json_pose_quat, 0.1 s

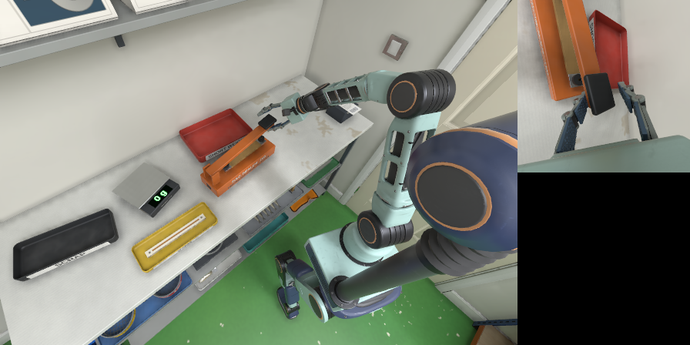R 609 134 171, 48 51 -72, 59 42 69, 65. Base. Camera -80 452 873, 52 -23 -82, -32 -95 6
{"arm": {"position": [0.609, 0.134, 0.171], "rotation": [0.115, 0.403, 0.834, 0.359], "gripper": 0.065}, "base": [0.000, 0.000, 0.000]}

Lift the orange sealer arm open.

{"arm": {"position": [0.603, 0.148, 0.223], "rotation": [0.133, 0.355, 0.859, 0.345]}}
